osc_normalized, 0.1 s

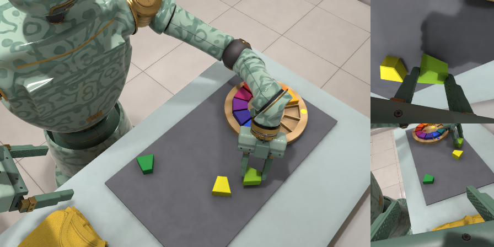R 444 -187 1012, 8 77 -63, 100 -6 5, 110. L 650 205 814, 27 -35 -90, 78 63 -1, 43. Base. Camera 825 -171 1600, -43 36 -83, 64 77 0

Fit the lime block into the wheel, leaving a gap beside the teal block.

[0.000, 0.000, 0.000, 0.000, 0.000, 0.000, -1.00, -0.004, 0.019, 0.076, -0.001, 0.000, 0.113, 0.37, 0.000, 0.000, 0.000]
